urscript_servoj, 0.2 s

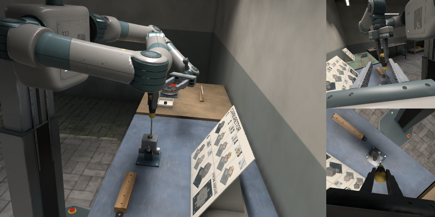R joints 84 0 -86 112 -95 96 71, 412 120 246, 0 0 -100, -65 76 0, 33. L joints 70 72 -100 100 -4 70 62, 449 262 286, -17 -99 -3, -99 17 1, 56. Torso joints 822. Base. Camera 743 -910 660, -25 90 -37, 96 29 6
servoj([1.4589, 0.0015, -1.4958, 1.9464, -1.6555, 1.6818, 1.2342]) # right
rq_move(190) # right
servoj([1.2294, 1.2645, -1.7521, 1.7425, -0.0625, 1.2276, 1.0774]) # left
rq_move(143) # left
set_torso([0.822])
set_base([0.000, 0.000, 0.0000])

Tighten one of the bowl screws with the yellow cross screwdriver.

servoj([1.4668, 0.0027, -1.4885, 1.9478, -1.6442, 1.6862, 1.2175]) # right
rq_move(255) # right
set_base([0.000, 0.000, 0.0002])
